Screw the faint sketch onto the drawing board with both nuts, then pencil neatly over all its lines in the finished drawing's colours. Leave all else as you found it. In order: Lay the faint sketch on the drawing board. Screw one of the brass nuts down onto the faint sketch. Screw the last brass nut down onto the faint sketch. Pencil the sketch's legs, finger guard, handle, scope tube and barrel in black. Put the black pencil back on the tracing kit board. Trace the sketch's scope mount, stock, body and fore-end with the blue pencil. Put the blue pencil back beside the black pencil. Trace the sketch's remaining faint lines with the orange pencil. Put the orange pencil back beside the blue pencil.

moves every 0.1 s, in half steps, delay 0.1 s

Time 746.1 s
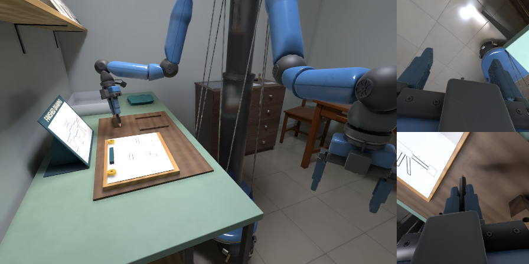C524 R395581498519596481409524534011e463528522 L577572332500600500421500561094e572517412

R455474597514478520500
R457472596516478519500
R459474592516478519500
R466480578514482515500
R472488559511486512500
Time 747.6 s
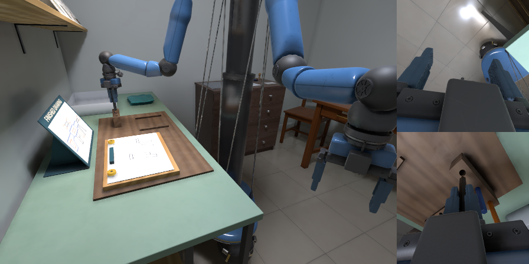C524 R382579529500600501401500514011e461528526 L578572332500600500421500561094e572517412

R500536500
R500540500
R500544500
R500544500
R500542500
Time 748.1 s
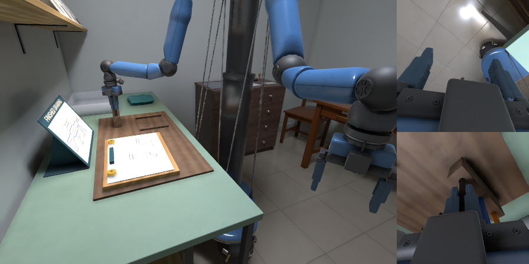C524 R382590528500600500401500514011e461528526 L578572332500600500421500561094e572517412

R500532500
R500520500
R500508500
hold
hold
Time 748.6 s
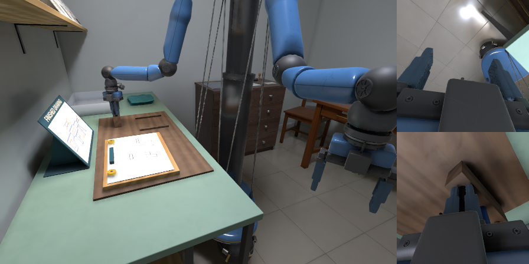C524 R382595529500600500401500514011e461528526 L578572332500600500421500561094e572517412

R501500502500500500539
hold
hold
hold
hold
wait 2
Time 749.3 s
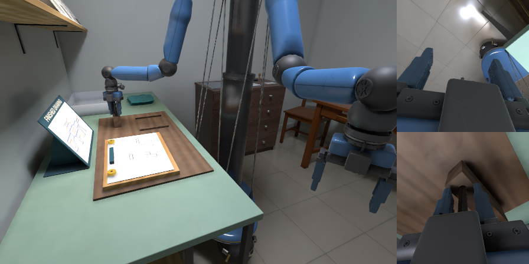C524 R382595529500600501401500514050e461528526 L577572332500600500421500561094e572517412

hold
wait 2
R497500515500496500500
R489500532500492500500
R477500548501488497500
R469500554501486497500
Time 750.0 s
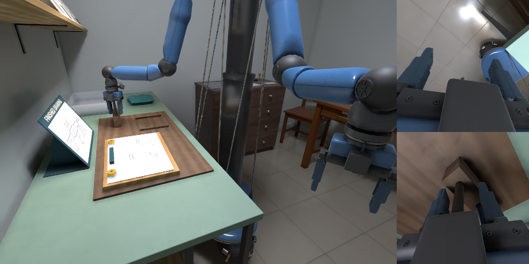C524 R380595533500600501400500509050e458527528 L578572332500600500421500561094e572517412

R476500546502488499500
R488500533
R497498517500498500500
hold
hold
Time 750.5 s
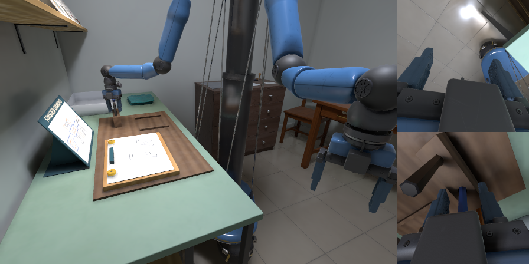C524 R376595542501600501400501502050e454526530 L577572332500600500421500561094e572517412

R500500500500500500460
R500500500500500500460
R500500500500500500460
hold
R500500500500500500460
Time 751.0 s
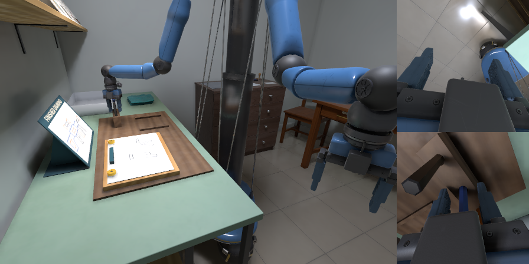C524 R376595542501600501400501502032e454526530 L577572332500600500421500561094e572517412

R500500500500500500468
hold
hold
hold
hold
R500480500
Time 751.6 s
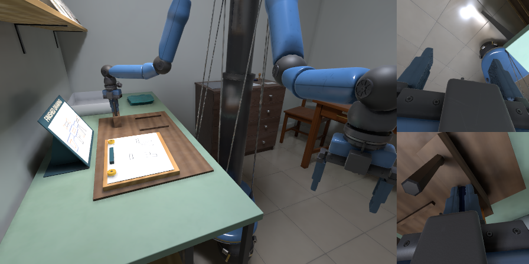C524 R376595542501600501400501502011e454526530 L577572332500600500421500561094e572517412

R500458500
R500436500
R500424500
R502430499
R506448499
